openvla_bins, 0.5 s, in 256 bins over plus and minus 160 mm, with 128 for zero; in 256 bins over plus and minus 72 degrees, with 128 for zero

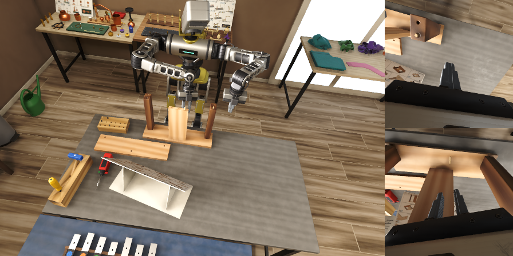R -38 -105 1284, -11 87 48, 97 -1 25, 24. L 201 -97 1139, -8 63 78, 99 14 -2, 0. Base. Camera 1921, 8 -62 -78

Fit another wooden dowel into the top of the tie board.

128 128 129 139 41 80 56 128 128 128 128 128 128 0 128 128 128
